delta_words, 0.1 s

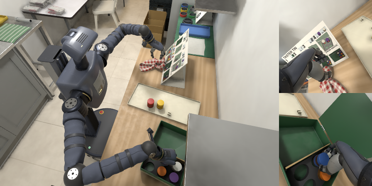R 146 906 223, 1 100 -8, 100 -1 8, 27, tips 15 17 124, 15 75 126, 6 45 63, -10 43 56, -22 42 51. L 129 797 915, 0 100 0, -99 0 16, 40, tips 15 -19 124, 21 -74 125, 4 -75 125, -12 -75 122, -28 -77 109. Base. Camera 1002, 0 81 59, 100 0 0

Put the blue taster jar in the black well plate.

R down 14 tipaway 1 close 15t502513498i501488498r500499500l500500500 L right 0 close 1t500500500i500500500m500501500r500500500l500500500 B500500500
